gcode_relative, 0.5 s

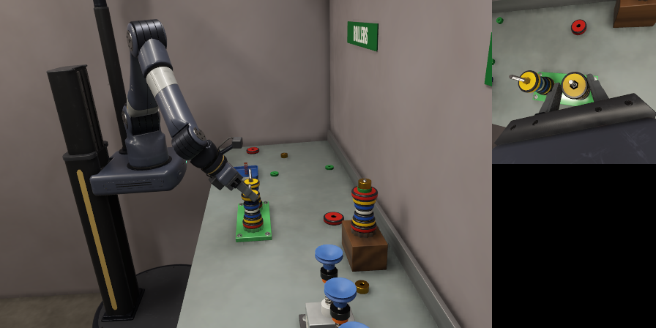R 437 -368 126, 60 22 -77, 35 -94 0, 50. Base. Camera 487 -1329 580, -5 93 -36, 100 2 -9

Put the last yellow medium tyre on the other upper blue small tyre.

G91 G1 X-0.3 Y-0.4 Z-10.8 A0.0 B0.0 C0.0 S63.4
